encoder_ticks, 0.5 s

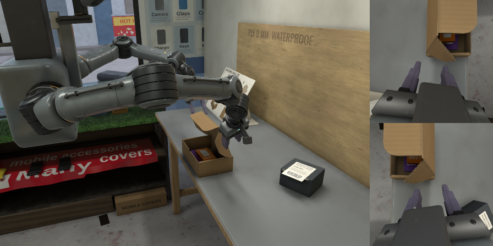R joints 111 36 -123 81 -40 32 43, 634 -170 169, 16 50 -85, 95 17 28, 48. L joints 110 38 -120 84 -42 28 46, 623 162 168, 17 -50 -85, -95 13 -27, 48. Torso joints 390. Base. Camera 211 -1048 637, 25 89 -37, 96 -28 -3
3308,2462,651,2965,1590,2415,2533,48,3298,2481,684,3006,1570,2370,2567,48,390,0,0,2048

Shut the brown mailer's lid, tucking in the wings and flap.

3302,2454,664,2979,1590,2397,2551,48,3290,2462,695,3005,1571,2357,2575,48,390,0,0,2048
